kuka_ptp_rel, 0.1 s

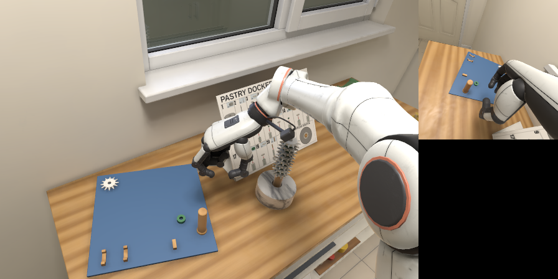R joints 17 26 87 13 90 -124, 618 -25 165, -11 4 -99, 34 94 0, 19, tips 24 38 155, 24 95 156, 8 62 105, -14 57 94, -30 56 84. Torso joints 453. Base. Camera 165 193 725, 71 -28 -65, -33 -94 4

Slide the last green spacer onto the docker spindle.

PTP_REL {A1 -1.66, A2 1.60, A3 0.29, A4 -0.10, A5 -0.76, A6 -1.97}
GRIP(19.3)
